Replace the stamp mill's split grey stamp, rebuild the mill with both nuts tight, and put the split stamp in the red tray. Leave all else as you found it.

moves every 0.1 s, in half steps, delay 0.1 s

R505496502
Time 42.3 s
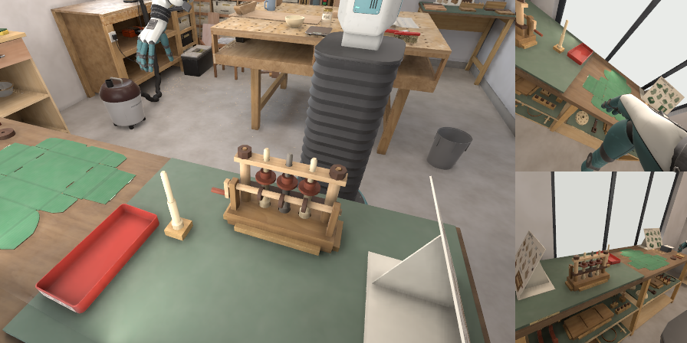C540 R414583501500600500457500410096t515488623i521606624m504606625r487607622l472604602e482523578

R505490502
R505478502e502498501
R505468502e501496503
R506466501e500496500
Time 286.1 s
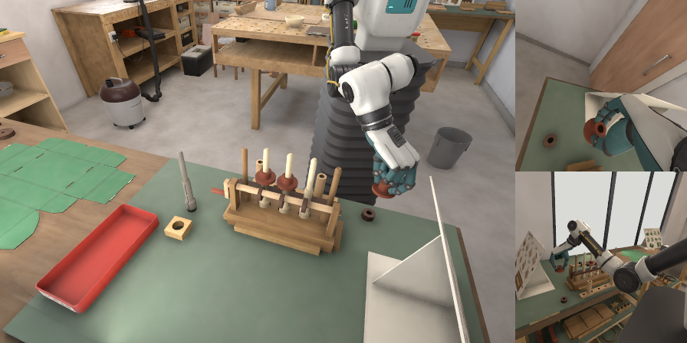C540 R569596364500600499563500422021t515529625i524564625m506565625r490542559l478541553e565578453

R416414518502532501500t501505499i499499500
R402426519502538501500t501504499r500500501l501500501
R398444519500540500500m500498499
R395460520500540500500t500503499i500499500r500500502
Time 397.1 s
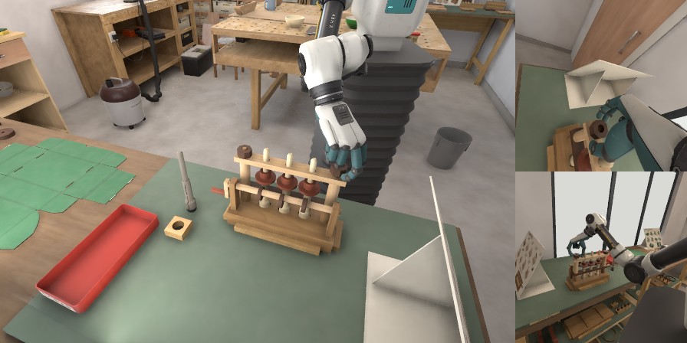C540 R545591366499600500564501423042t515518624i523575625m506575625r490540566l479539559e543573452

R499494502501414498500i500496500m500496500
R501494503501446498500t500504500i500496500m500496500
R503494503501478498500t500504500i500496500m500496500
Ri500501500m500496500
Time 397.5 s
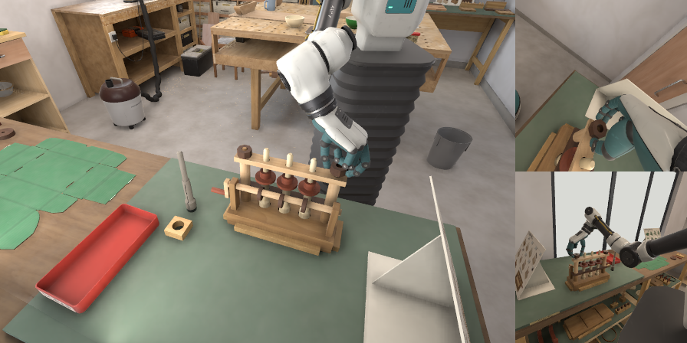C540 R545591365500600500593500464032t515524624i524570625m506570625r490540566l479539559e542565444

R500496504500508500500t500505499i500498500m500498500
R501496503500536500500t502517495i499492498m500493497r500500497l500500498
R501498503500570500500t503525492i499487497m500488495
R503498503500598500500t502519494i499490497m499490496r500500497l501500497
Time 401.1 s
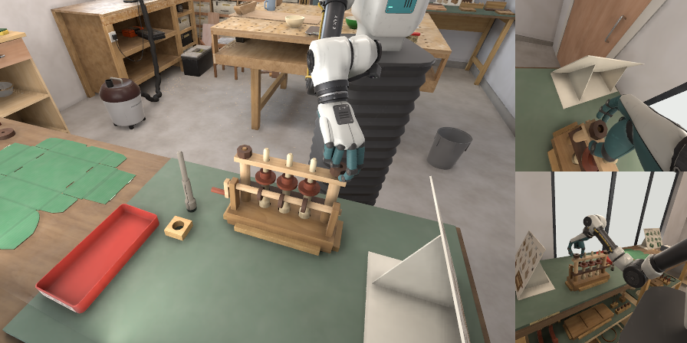C540 R545592366499600500555501416043t515518625i523575625m506575625r491540565l479539559e546577454

R499494502501390498500t500506500
R501494503502406496500i500495500m500495500
R501494503501440498500t500505500i500493500m500495500
R501494503501472498500t500503499i500497499m500498499
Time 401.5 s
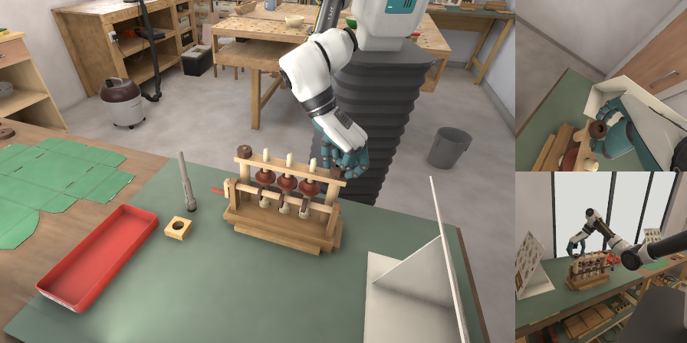C540 R545591365500600500592500462033t515523625i523571626m506570626r491540565l479539559e542564444

Rt501512497i499493498m500494498r500501499l500500499
R500496504t502523493i499489497m500490496r500500497l500500497
Rt502528490i498486496m499487495l501500497
Rt502528490i498485496m499486495r500500497
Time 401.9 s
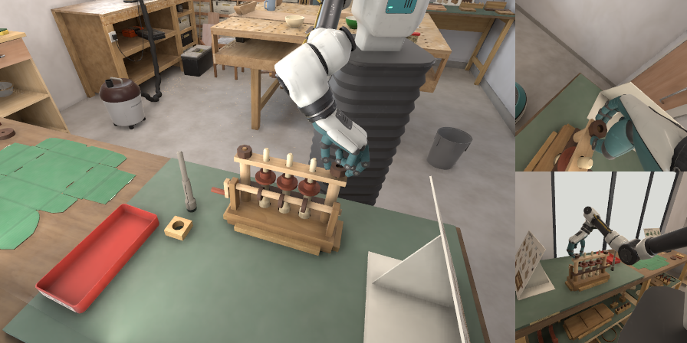C540 R545592366500600500595500468027t516526624i524568625m506569625r491540564l479539558e542563443

Rt502528490i498484495m499485494r500500497l501501498
Rl500500498
Rt503526491i498485496r499500497l500500498
R503494503499516502500t502524492i498487496m500487495r499500497l500500498
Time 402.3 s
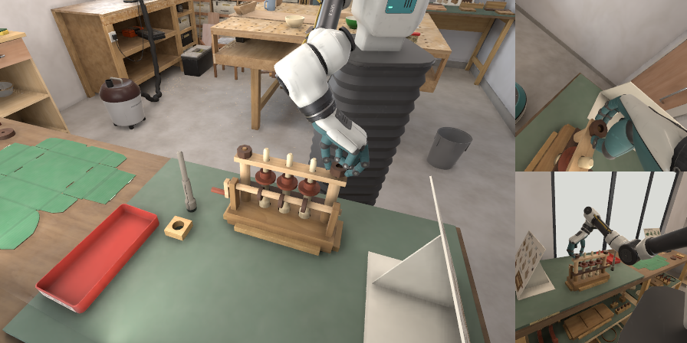C540 R545592366500600500595500468026t515527624i524568625m506568625r491540561l479540555e542563443

R503494503499548502500t502522493i498488497m500488496l500501498
R503496503498580499500t502520494i499489497m500489496r500501498l500501498
R503496503498606499500t502519495i499490498m500490497l500501498
R505496504500616500500t501517495r500501499
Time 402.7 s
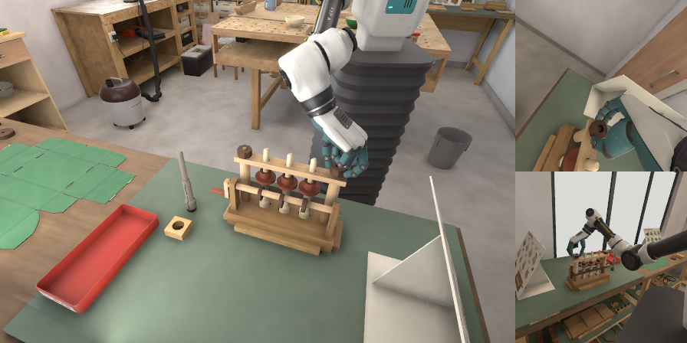C540 R545592366500600500576500435027t515527624i524568625m506569625r490540558l478541552e543574452

R505496504500618500500t501516496i498491498m500491497r500501499l500501499
R504496502500618500500t502514496i498492498m500491497
R504496502500618500500t502513497r500501499
R504496502502620501500m500492497r500501499
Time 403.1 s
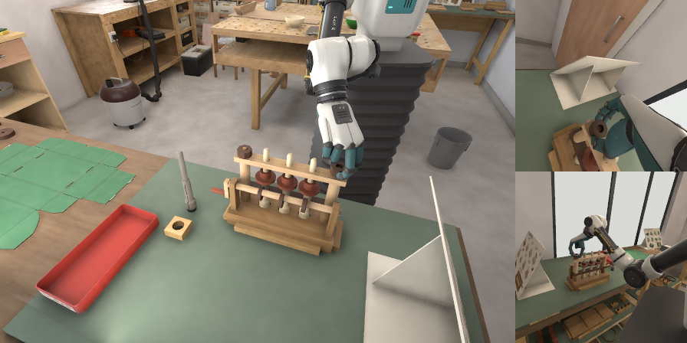C540 R545592366501600500506500400027t515526624i524568626m506569625r490542557l478542551e559582458

R504496502501622503500i499492498
R504496502501624503500t502514496r500501499
R504498502502626501500
R504496500502624501500
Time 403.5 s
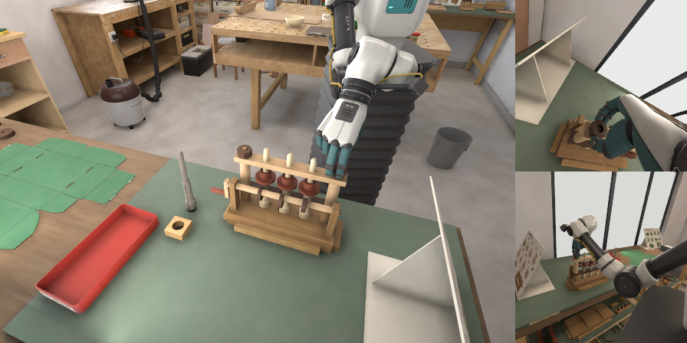C540 R545592366501600499429500429028t515526624i524568626m506569625r490543556l478542551e575578453

R504496500504622502500t502517495i499491497m500491497
R504496500502618501500t502519494i499490497m500490496
R504496502502610501500t503520494
R504496502502596501500t503518495i498491498m499491497
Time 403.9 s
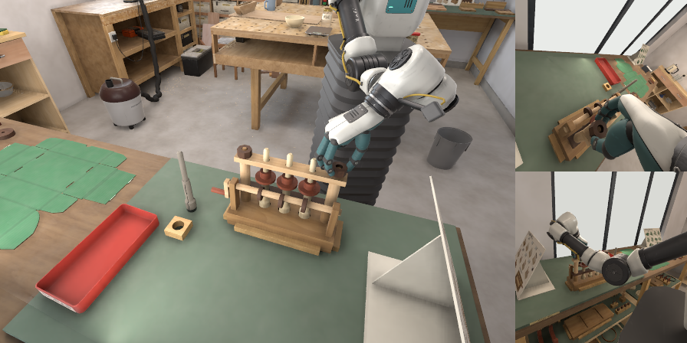C540 R545592365500600499401500513027t514526624i524567625m507569625r490543556l478542551e577563440

R504494502503564499500t501507498i499496499m500496499
R503494503503530499500t500499500i500501500m500501500
R503494503501506498500t500497500i500503500m500502500
R503496503501494498500t501495500i500505500m500504500
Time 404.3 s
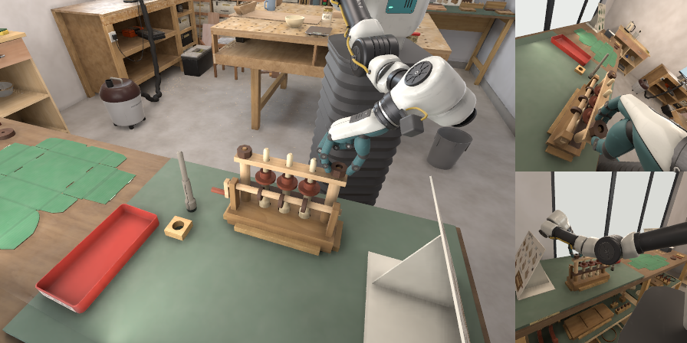C540 R545592365499600499409500541030t514525624i524569625m507570625r490543556l478542551e576554434

R503496503500468500500t501493500i500506500m500505500r500499504l501498502
R503498503500438500500t501495500i500505500m500505500r500499503l501497503
R505498504502410501500m500502500r500498507l500499504
R505496504502394501500r500499504l500499503
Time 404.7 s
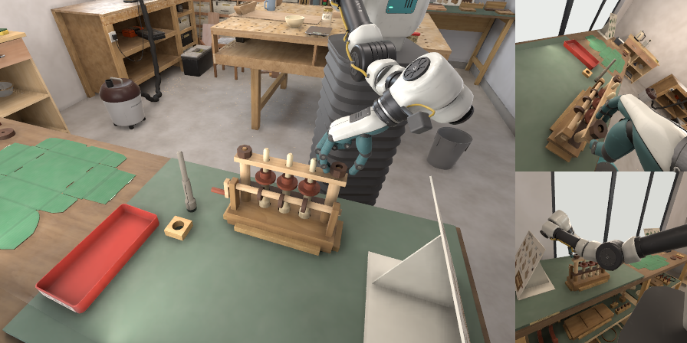C540 R545592365501600499401501513042t515519624i524575625m506576625r490542559l479539553e577565441

R502496505499386502500
R502498505499382502500r500500502l500500502
R500498504499378502500l500500502
R500496504499376502500r500500502
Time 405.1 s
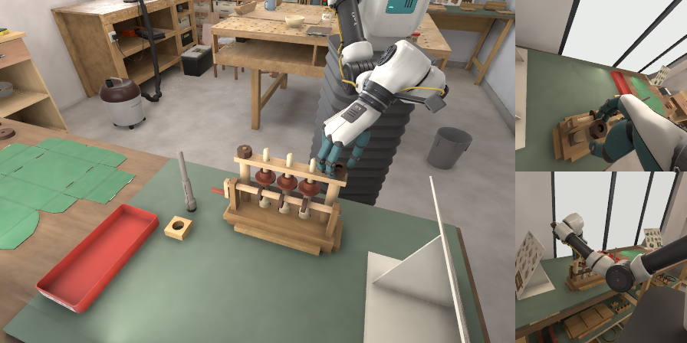C540 R546592366500600500421500439042t515518624i524576625m506576625r490541563l478539556e575578454

R500496504500376500500r500500502l501500502
R501496503500378500500
R501496503500382500500r500500502l501500502
R501496503500384500500l500500501
